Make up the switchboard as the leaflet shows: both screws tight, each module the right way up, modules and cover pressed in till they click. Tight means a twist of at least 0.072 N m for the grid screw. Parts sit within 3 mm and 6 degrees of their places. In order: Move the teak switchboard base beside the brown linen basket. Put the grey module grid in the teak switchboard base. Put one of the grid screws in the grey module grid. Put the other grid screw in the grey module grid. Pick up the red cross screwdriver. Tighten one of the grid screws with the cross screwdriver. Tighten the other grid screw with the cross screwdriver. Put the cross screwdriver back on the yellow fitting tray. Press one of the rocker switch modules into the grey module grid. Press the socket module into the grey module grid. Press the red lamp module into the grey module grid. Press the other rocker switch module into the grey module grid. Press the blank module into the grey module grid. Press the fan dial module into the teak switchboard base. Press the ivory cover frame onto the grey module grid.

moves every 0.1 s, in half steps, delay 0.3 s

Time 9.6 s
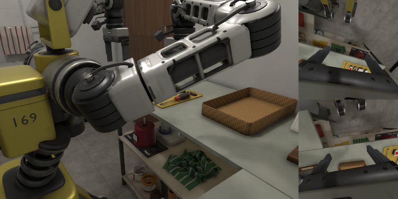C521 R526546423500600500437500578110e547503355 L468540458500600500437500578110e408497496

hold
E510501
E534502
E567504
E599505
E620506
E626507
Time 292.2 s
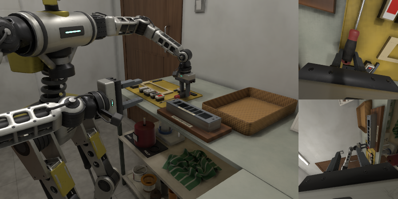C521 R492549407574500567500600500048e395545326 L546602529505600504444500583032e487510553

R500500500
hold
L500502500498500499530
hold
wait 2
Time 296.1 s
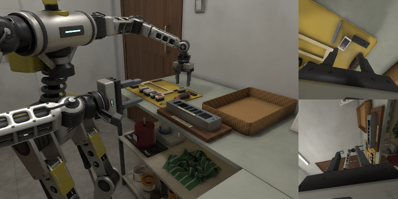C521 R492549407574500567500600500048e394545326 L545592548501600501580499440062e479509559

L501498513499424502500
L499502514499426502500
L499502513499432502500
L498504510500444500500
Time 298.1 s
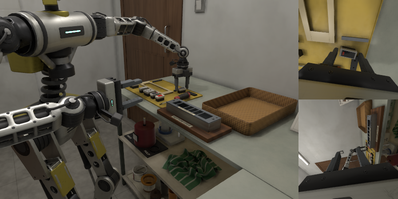C521 R492549407574500567500600500048e395545326 L545601553500600500589500546062e482511557

L500500500500500500490
L500500500500500500490
L500500500500500500490
L500498500
L500484500500506500500
L500466496500516500500
L496454481500538500500
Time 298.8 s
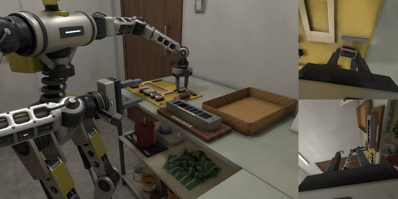C521 R492549407574500567500600500048e395545326 L545600553500600500589500546048e482511557

L491450467500560500500
L488456453500572500500
L488466442500576500500
L488474437500578500500
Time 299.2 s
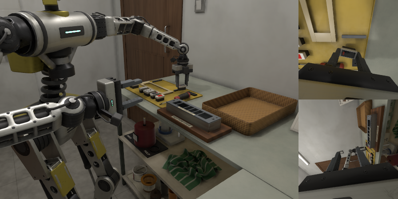C521 R492549407574500567500600500048e395545326 L545596552500600500593500537048e479509558

L487478435500578500500
L486480432500576500500
L486484432500576500500
Re500500500 L486488432500578500500e516490491
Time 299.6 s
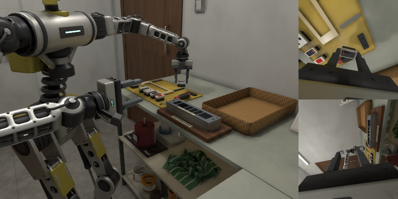C521 R492549407574500567500600500048e395545326 L542586540500600500597500476048e476509560

L486490432500578500500
L486488430500576500500
L484492431501576503500
L486494432500576500500
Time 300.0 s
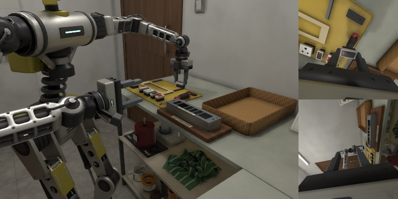C521 R492549407574500567500600500048e395545326 L539583525500600500568500427048e478508559

L486496432500576500500
L486496430500576500500
L486498430500578500500e535490471
L484500430499578502500e536486469
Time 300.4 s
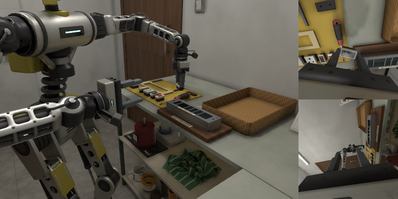C521 R492549407574500567500600500048e395545326 L536581510500600500517500401048e483506556

L486500432499576502500
L487504435500572500500
L488508442500566500500
L491510458500550500500
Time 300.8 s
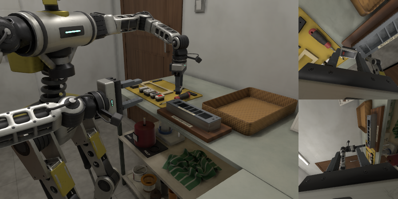C521 R492549407574500567500600500048e394545326 L533580495500600500459501409048e491504550

L493510474498532499500
L496506488498516499500
hold
hold
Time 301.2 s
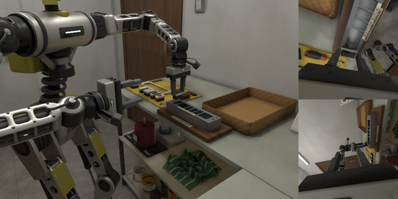C521 R492549407574500567500600500048e395545326 L530582483500600501422501438048e498504543

hold
L500502500
L502506501
L503510499499498502500
L501512498
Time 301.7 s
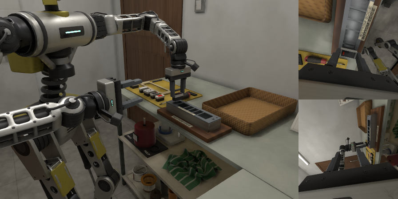C521 R492549407574500567500600500048e395545326 L530583481501600500417501444048e498504542

L500510500
L500510500
L500512500
L500512500
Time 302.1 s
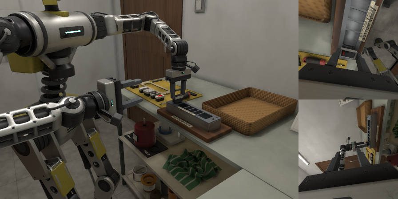C521 R492549407574500567500600500048e395545326 L530585481500600500418500443048e499505541

L500510500
L500510500
L500512500
L500516500
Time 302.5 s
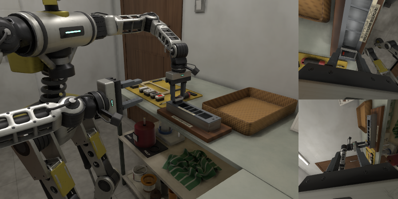C521 R492549407574500567500600500048e395545326 L530587481500600500418500443048e499506541

L500516500
L500514500
L500516500
L500520500e505500491
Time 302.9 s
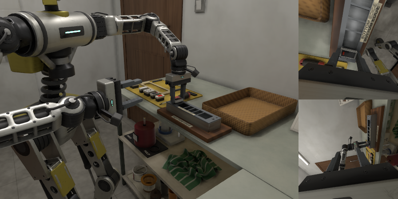C521 R492549407574500567500600500048e395545326 L530589481500600500418500443048e500506540

L500524500
L500520500
L502502501500500500500
hold
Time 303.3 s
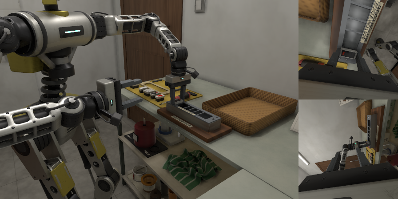C521 R492549407574500567500600500048e394545326 L530591481500600500418500443048e500506540

hold
hold
hold
hold
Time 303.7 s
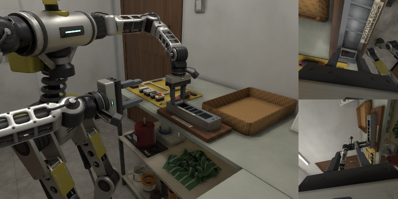C521 R492549407574500567500600500048e394545326 L530591481500600500418500443048e500506540

hold
L500498500
L500494500
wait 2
L500500500
hold
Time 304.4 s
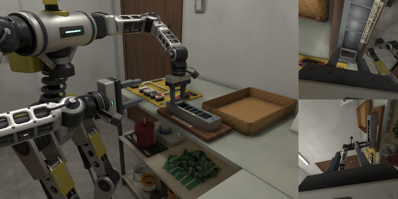C521 R492549407574500567500600500048e394545326 L530591481500600500418500443048e500506540

hold
hold
L500500500500500500514
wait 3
L497498501
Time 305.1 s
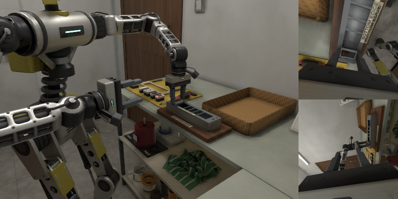C521 R492549407574500567500600500048e394545326 L530590481500600500418500443056e500506540

L495484507
L494468515
L480468540499500502500
L464478570
L454488591
